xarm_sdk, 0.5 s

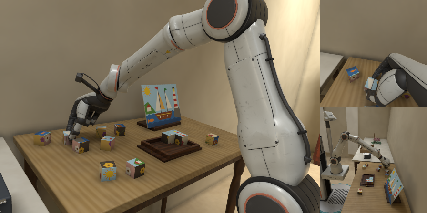R 745 90 40, 9 39 -91, 97 -23 0, 19, tips 21 37 176, 22 94 177, 9 62 104, -14 57 92, -30 56 83. Base. Camera -23 416 349, 69 -70 -21, -69 -71 11
arm.set_servo_cartesian([744.8, 90.3, 40.5, 179.9, -24.0, 76.7])
arm.set_gripper_position(119)
arm.move_thumb(21.4, 37.5, 176.2)
arm.move_index(21.7, 94.3, 177.3)
arm.move_middle(8.7, 61.6, 104.3)
arm.move_ring(-14.0, 57.1, 92.2)
arm.move_little(-30.4, 55.7, 83.2)
base.move(0.0, 0.0, 0.0)

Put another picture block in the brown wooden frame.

arm.set_servo_cartesian([739.6, 84.2, 81.8, 180.0, -23.9, 73.5])
arm.set_gripper_position(15)
arm.move_thumb(23.3, 58.9, 170.4)
arm.move_index(24.7, 74.0, 172.3)
arm.move_middle(8.9, 61.4, 94.9)
arm.move_ring(-13.8, 58.0, 84.0)
arm.move_little(-29.8, 57.7, 76.2)
